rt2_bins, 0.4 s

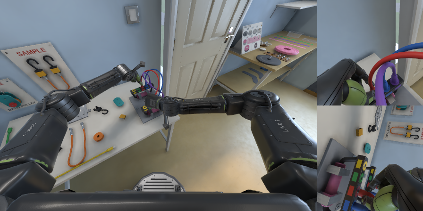R 539 30 908, 80 -11 -59, 10 99 -5, 1, tips 18 35 124, 16 58 126, 7 45 63, -10 43 55, -22 41 50. L 700 125 920, 15 -37 -92, -95 -32 -3, 0, tips 15 -36 124, 16 -58 125, 7 -44 67, -10 -40 59, -21 -40 54. Base. Head 0 50. Camera 100 1 1389, 64 0 -77, 0 -100 0

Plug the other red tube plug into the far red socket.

0 128 128 128 128 128 128 255 128 129 127 128 128 128 128 128 128 128 128 128 128 128 128 129 128 126 128 128 128 254 128 128 128 128 128 128 128 127 124 128 127 126 128 127 126 128 128 128 128 128
